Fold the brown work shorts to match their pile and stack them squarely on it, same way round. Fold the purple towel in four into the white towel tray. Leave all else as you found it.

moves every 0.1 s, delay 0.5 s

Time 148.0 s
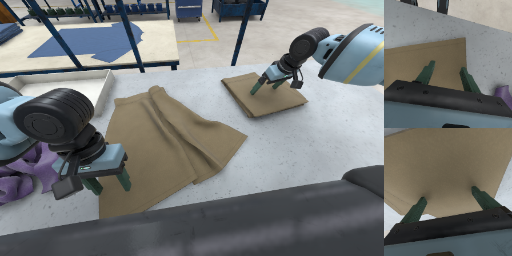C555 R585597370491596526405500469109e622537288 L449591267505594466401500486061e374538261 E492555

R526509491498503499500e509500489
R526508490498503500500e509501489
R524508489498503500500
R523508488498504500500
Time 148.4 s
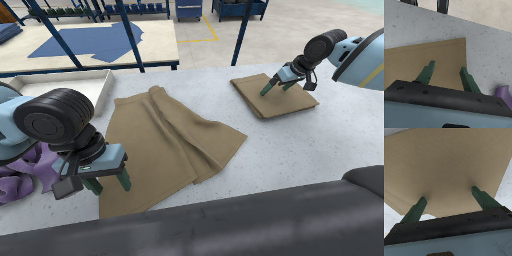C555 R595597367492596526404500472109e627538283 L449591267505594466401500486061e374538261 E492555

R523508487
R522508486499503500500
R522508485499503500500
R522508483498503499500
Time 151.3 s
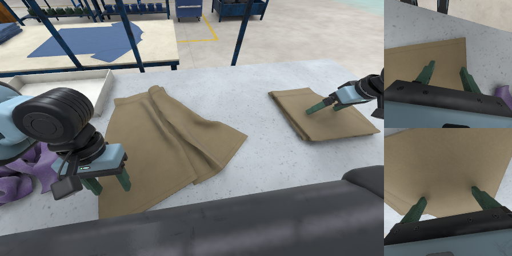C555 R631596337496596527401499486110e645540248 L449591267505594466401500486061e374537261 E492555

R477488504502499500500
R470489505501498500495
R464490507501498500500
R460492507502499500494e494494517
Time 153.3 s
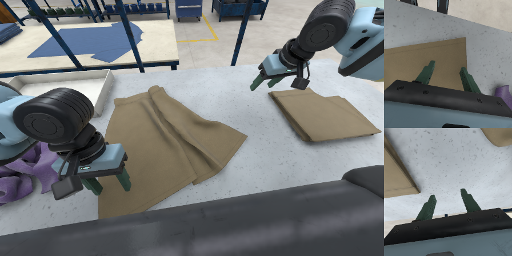C555 R562576350492594534402500478060e625530284 L449591267505594466401500486061e374537261 E492555

R461501508501498500500e469496518
R461502508501498501495e469495516
R461501508502499501500
R461502508502499501495
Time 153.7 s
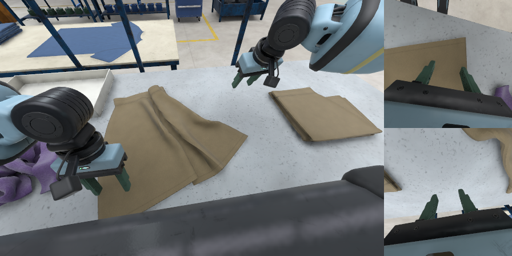C555 R545576354491593535403499476050e614528293 L449590267505594466401500486061e374537261 E492555

R461502508501498501500
R461502507501498501495
R461502507
R462502507501498500496e465499508
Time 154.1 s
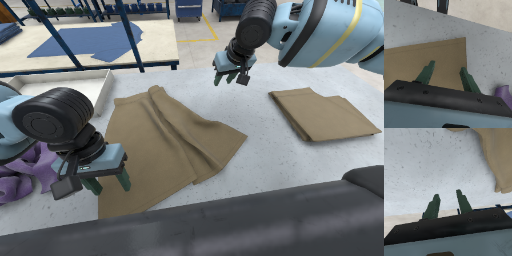C555 R528577358490593536404500474040e600527302 L449591267505594466401500486061e374537261 E492555

R462502506502498500500e465498505
R463502505502499501497e466502504
R463505505501499501500e464503503
R464509505
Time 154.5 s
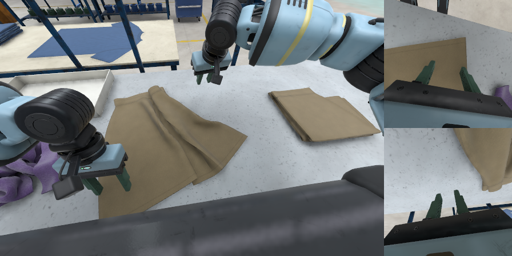C555 R511578362488592538404499471030e586528307 L449591267505594466401500486061e374537261 E492555

R464515504
R465518504500500500497
R472516503
R481512502
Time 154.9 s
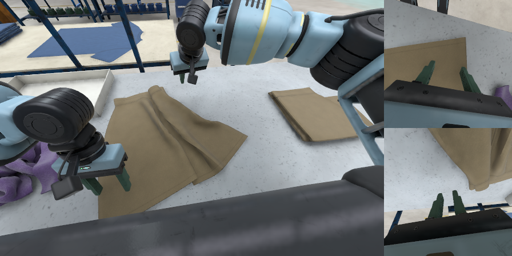C555 R494578365487591540405500470023e570528310 L449591267505594466401500486061e374537261 E492555

R492505501
R498502500
hold
hold
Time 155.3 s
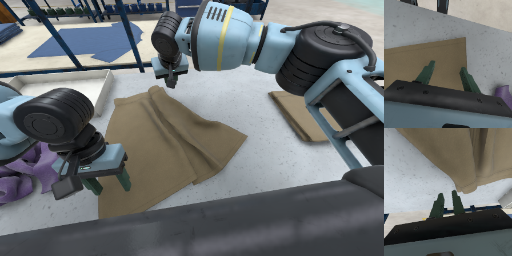C555 R479584367487591540405500469020e553532310 L449591267505594466401500486061e374537261 E492555

R500502498500500501497
R501504495500500501493
R502507492500500500500
R502509491500500500496
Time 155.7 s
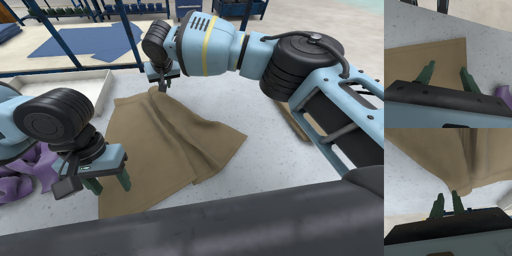C555 R474587368487591540405500469020e548534309 L449591267505594466401500486061e374537261 E492555

R502511491
R502511493
R501511494e501501501
R501511495
R500511496
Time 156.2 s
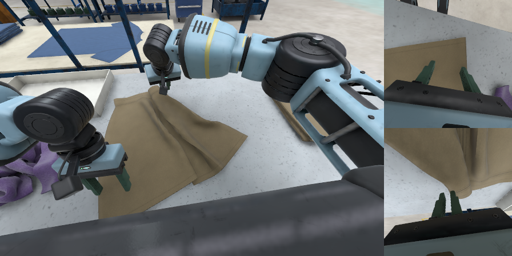C555 R474589366486591540405499469013e550535309 L449591267505594466401500486061e374537261 E492555

R501512498500500500503
R500513498500500500503
R500513498500500500503
R500510499500500500495
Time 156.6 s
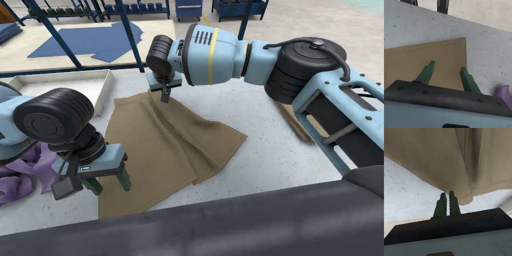C555 R475594362486591540405499469008e552536310 L449591267505594466401500486061e374537261 E492555

R500507500
R500504500
hold
hold
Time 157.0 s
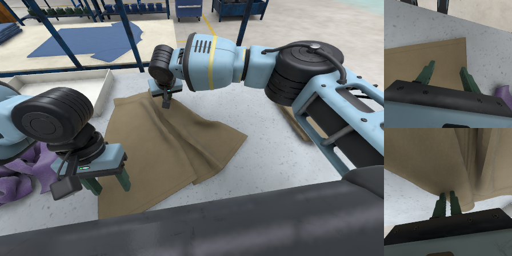C555 R475599361486591540405499469011e552539310 L449590267505594466401500486061e374537261 E492555

hold
hold
R504504502
R509505505500501500500
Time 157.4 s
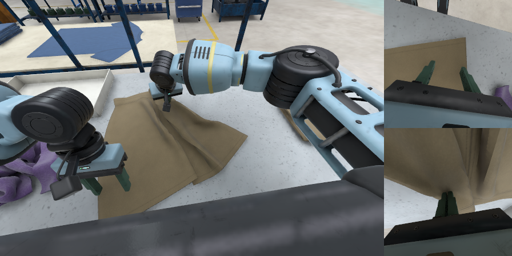C555 R475601361486590540405499469003e552540310 L449590267505594466401500486061e374537261 E492555

R515505508500502500500
R519505509499502499500
R521505510499502499500
R521505509499502499500e513498501
R521505509500502499500
R521505509500502499500
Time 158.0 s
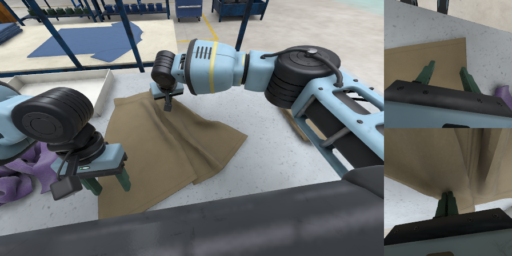C555 R477601361486590541405499469003e553540310 L449590267505594466401500486061e374537261 E492555

R522505509499502499500
R522505509499502499500
R522505508500502499500
R522505507500502500500
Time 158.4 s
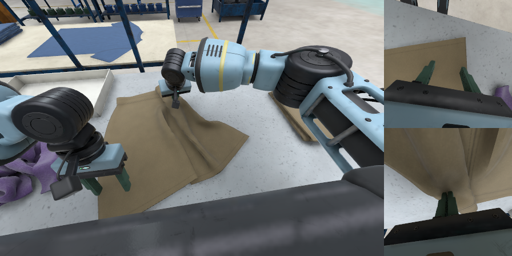C555 R484602365487591540404499472003e559540311 L449590267505594466401500486061e374537261 E492555

R522505506500503500500
R522505505e514498499
R523505505499502499500
R523505505499502499500
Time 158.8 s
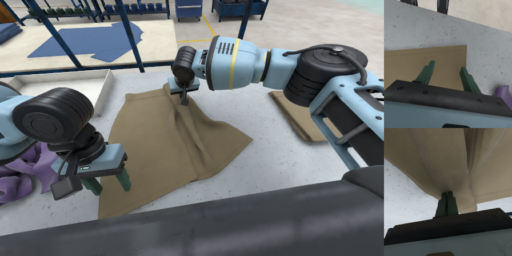C555 R492602368488591541403499474003e565540311 L449591267505594466401500486061e374537261 E492555

R523505504499503499500
R523505503
R523505503500502499500
R523505503500503499500
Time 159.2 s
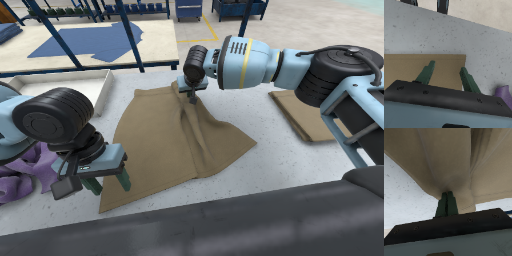C555 R501602370489590542403499477003e572540311 L449591267505594466401500486061e374537261 E492555

R523505503
R523505503499502499500
R523505503499503499500e514497496
R523505502
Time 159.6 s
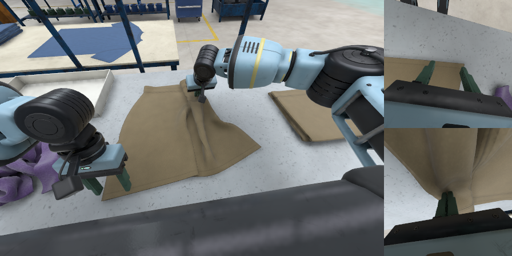C555 R510602371490591541402499480003e579540310 L449591267505594466401500486061e374537261 E492555

R519505501499502499500
R514505501
R508505500
hold
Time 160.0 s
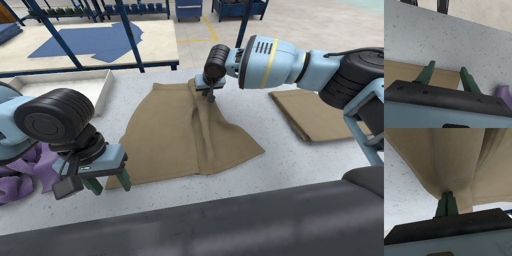C555 R518602372492590542401499483003e585540308 L449591267505594466401500486061e374537261 E492555

hold
hold
R503500501 L500498504502503500504
R503494500 L500497509505506499510
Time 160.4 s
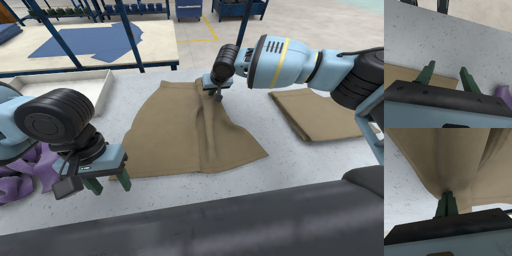C555 R525602373493591542401499486003e590539307 L449591267505594466401500486061e374537261 E492555

R503486500 L501495514508509499500
R501479500 L501494517509511499506
R500477499 L500494518510512499500
R501480499 L500494518510512499506
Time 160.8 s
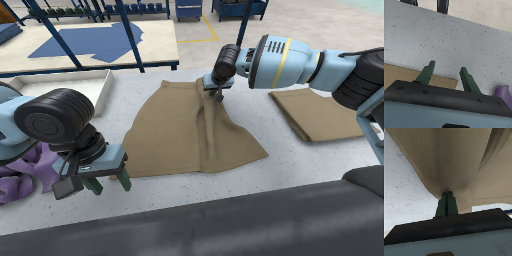C555 R526602373493591542401499486003e591539307 L449591267505594466401500487061e374537261 E492555

R501482499 L501495518510512499500
R501485499e501490499 L501496519509512499506
R501488499 L501497520509512499500
R501492498 L501498520510512499503
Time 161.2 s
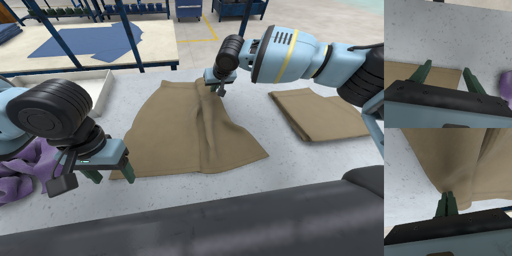C555 R526596372493591541401499486002e591537306 L449589273502597477400502501077e375535262 E492555

R501495497 L502499521507513499500
R502499496499500499500 L502500521504514500500
R502500494498500499500 L501501523502515500500
R502500491497500499500 L502501524500515500504e506497507
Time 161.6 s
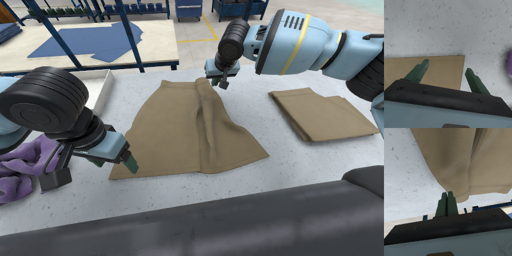C555 R527588372493591541401499486002e592532306 L450586281500600491402502520089e376533263 E492555

R503500488497500500500 L502501524500515500500e508498508
R504501485497500500500 L502501525500515500500
R504502483 L502502525500515500500
R504501482498500499500 L503502526500515500505
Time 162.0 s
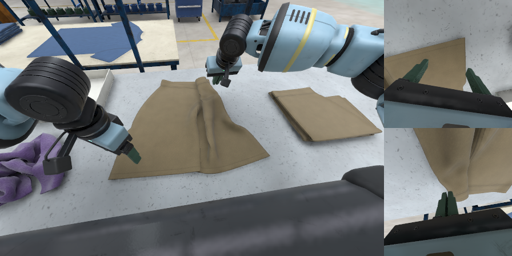C555 R527586370494591540401500486002e593531305 L450585290500600500408500539092e377534265 E492555

R505500480497500499500 L503502526501515500500
R505500479497500499500 L503502527501516500500
R505500478497500500500 L502503526500516500500
R505501477497500500500 L503503525500515500504
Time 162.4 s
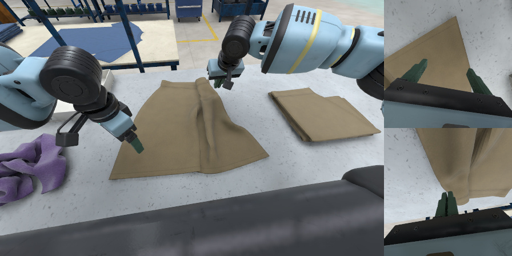C555 R529587365494593536401499486002e595530304 L451587301500600499419500559096e381534268 E492555

R506501477e510496494 L503503525501515500500e513499510
R505501477498500499500 L502503524501515500500
R505501477497500499500 L502504523500515500500
R505501478497500499500 L502505522500516500505
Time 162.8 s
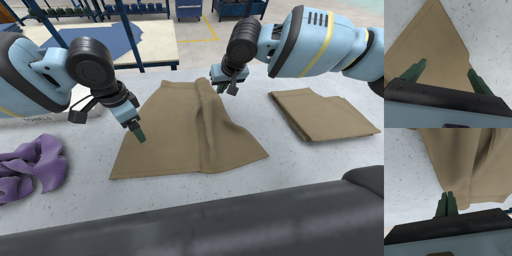C555 R530587356495594533401500486002e599530302 L452587313500600500436500577101e385536273 E492555

R505501479497500500500 L502505520501516500500
R504502479497500500500 L503505518501515500500
R504506479496500499500 L502507517500512500500
R504510480495500499500 L502510517500509500500
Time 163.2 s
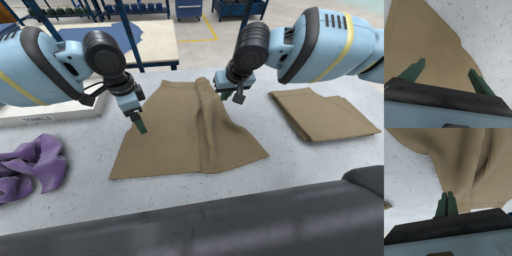C555 R532587346496595530401500486002e604529300 L453588323500600500455500589105e391536277 E492555

R504517481494500499500e502503499 L501514514500507500500
R503522485494500499500 L501517510500506500500
R501524491496500500500 L501518505
R500524497 L501518502e501506500
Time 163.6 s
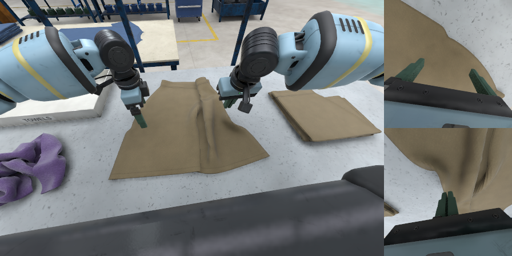C555 R534588336496597526401500486002e608529298 L454591332500600500476500597110e396538280 E492555

R500520500 L500515500501500500500
R500514500 L500510500
R500508500
L500503500
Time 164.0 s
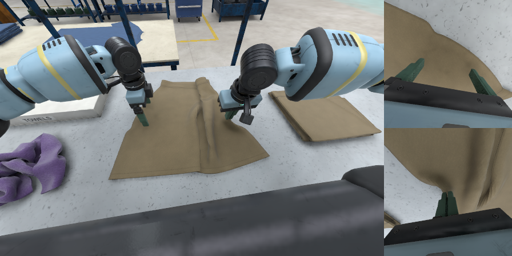C555 R535595329497598518401500486002e609531297 L454597337500600499486501599110e400541283 E492555

hold
hold
R500502501
R500504501
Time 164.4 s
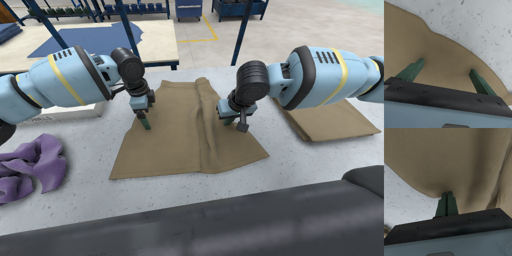C555 R535603328497598517401500486002e609536298 L454602337500600500487500599110e400543283 E492555

R499505500
R500505500 L500504500
hold
hold
R503506500 L499504498
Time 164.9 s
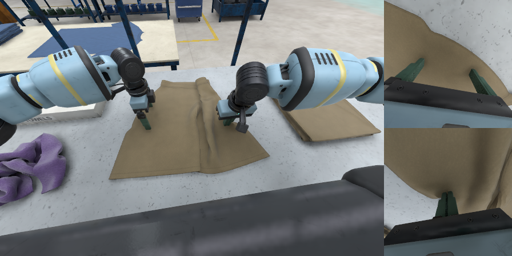C555 R535603329497598517401500486002e609536298 L454602338500600500487500599110e400543283 E492555

R507505500499501500500 L499504497
R512505499499502500500 L498504495
R516506498499502500500 L498504493499499500500
R517506497500502499500 L498504492
R517506498500503499500 L498504492500499500500
R517506498499503500500 L497504492
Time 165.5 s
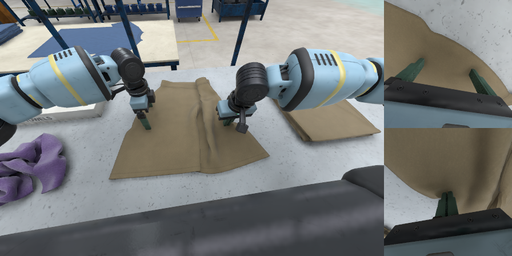C555 R536604329497598518401499486002e609536298 L454603337500600500487500599110e400544283 E492555

R517506498499503500500 L497504492499499500500
R517506497 L498504492
R517506497499502499500e510500491 L498504492
R517506498499503499500e510498491 L498504492499499501500
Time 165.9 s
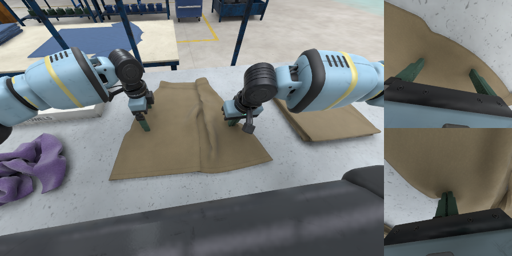C555 R541604328497598518401499489002e613537295 L454602335500600500486500599110e398544282 E492555

R517506498499503499500 L497504492
R517506498499502499500 L497504492
R517506498499502499500 L497504492500499500500
R517506498499503500500 L498504492
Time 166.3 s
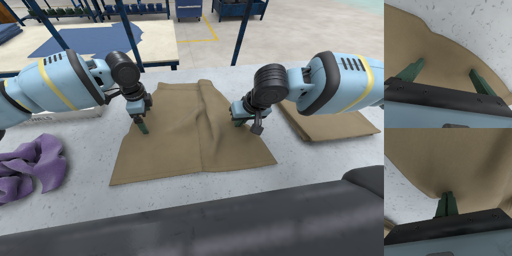C555 R547604327497598518400499492002e619537291 L453602332501600500485500599110e396544281 E492555

R518506497499503500500 L498504493499499500500
R518506497499502499500 L498504493
R517506497499502499500 L497504492
R517506498499503499500 L497504492
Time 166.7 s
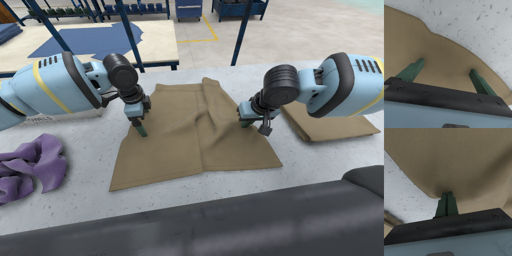C555 R554604326499598518400499496003e623537287 L452603329500600500484500599110e394544279 E492555

R517506498 L498504492499499501500
R517506498500502500500 L498504492
R517506497500503500500 L498504492
R517506497499503499500 L497504492499499500500
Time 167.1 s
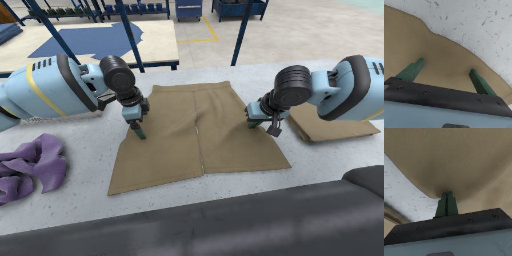C555 R560604325499598518400499499003e628537282 L451603327501600500482500598110e392544278 E492555

R517506498499502499500 L497504492
R514506498499502499500 L498504494
R511506498 L498504495e497497498
R508506499499501499500
